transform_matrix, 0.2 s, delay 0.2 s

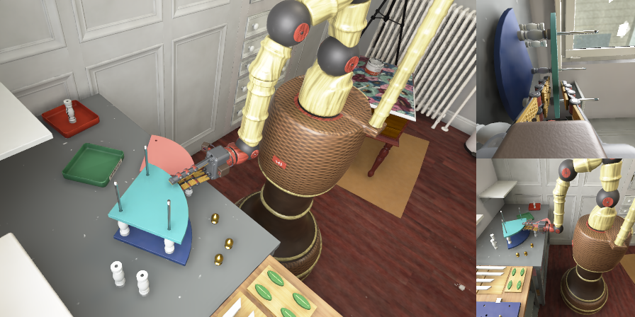R 594 -105 892, 99 -11 -1, 0 0 100, 24. Base. Camera 997 371 1628, -59 -41 -70, -67 73 14
matrix: 0.114 0.005 0.994 0.594 0.994 -0.003 -0.114 -0.105 0.002 1.000 -0.005 0.892; gripper: 0.024
base: 0.000 0.000 0.000

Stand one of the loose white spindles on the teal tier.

matrix: 0.113 0.004 0.994 0.552 0.994 -0.002 -0.113 -0.086 0.002 1.000 -0.004 0.897
